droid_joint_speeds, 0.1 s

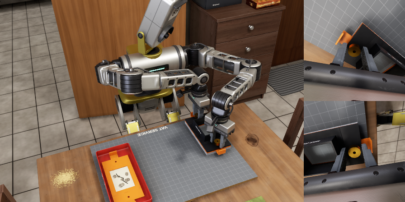R joints 111 -7 -98 93 -69 79 3, 311 120 57, 0 0 -100, -100 -6 0, 36. L joints 96 30 -88 86 95 -95 -9, 491 125 57, 0 0 -100, -91 -42 0, 36. Torso joints 219. Base. Camera 1303 -369 968, -77 22 -60, 31 95 -5

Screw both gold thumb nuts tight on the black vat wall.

[-0.16, 0.04, 0.17, -0.02, -0.15, 0.19, -1.89, 0.67, 0.00, -0.02, 0.02, -0.04, 0.01, -0.04, 1.99, 0.68, -0.007, 0.000, 0.000, 0.00]
